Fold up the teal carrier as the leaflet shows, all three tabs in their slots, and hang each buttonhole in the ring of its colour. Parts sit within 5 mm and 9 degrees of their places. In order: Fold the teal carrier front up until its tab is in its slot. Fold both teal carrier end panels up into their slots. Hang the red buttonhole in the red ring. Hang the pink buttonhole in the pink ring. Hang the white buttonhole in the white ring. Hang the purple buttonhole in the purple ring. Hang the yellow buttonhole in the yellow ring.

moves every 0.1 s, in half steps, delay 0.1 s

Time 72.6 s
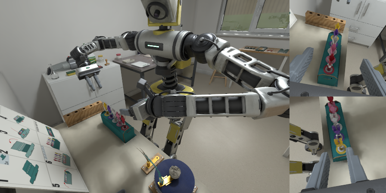C530 R434579409547575453428500430028e416537506 L482576361436542565571500570080e589549325

done
